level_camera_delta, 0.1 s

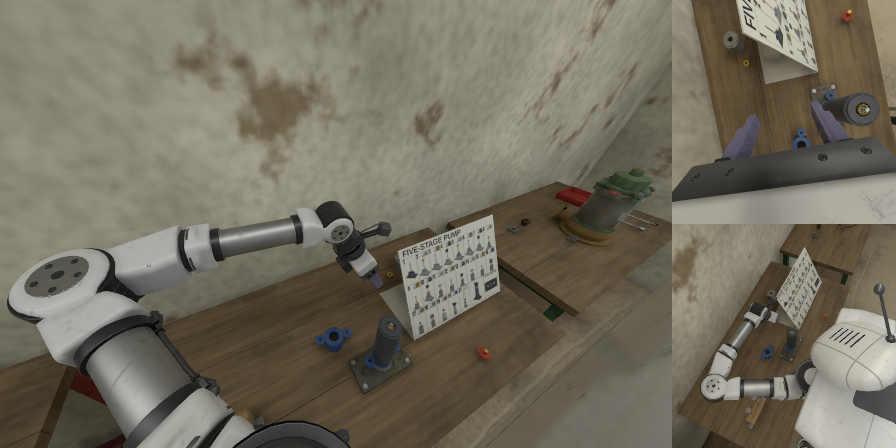R 86 462 388, 41 89 20, 45 -1 -89, 72. Base. Camera 729, 0 61 79, 100 0 0

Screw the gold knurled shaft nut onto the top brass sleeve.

R497501533499481504500 B500500500
